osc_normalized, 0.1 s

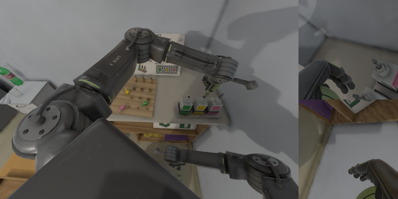R 241 -77 687, -36 -56 -75, 91 -4 -40, 96, tips 15 -12 123, 21 106 124, 4 106 125, -13 107 122, -28 104 102. L 562 30 988, -3 4 -100, -99 -10 3, 26, tips 15 -26 124, 23 -66 126, 6 -67 125, -10 -40 64, -22 -40 58. Base. Head 37 53. Camera 83 45 1418, 47 36 -80, 61 -79 0

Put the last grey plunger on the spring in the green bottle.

[0.000, 0.000, 0.000, 0.000, 0.000, 0.000, -1.00, 0.000, 0.000, 0.000, 0.000, 0.000, 0.000, 0.000, 0.000, 0.000, 0.000, 0.000, 0.000, 0.000, 0.000, 0.000, -0.026, 0.098, 0.049, -0.006, -0.005, -0.007, 0.46, 0.000, 0.000, 0.000, 0.000, 0.000, 0.000, 0.000, 0.000, 0.000, 0.000, -0.001, 0.008, 0.000, 0.000, 0.000, 0.000, 0.000, 0.000, 0.000, 0.000]
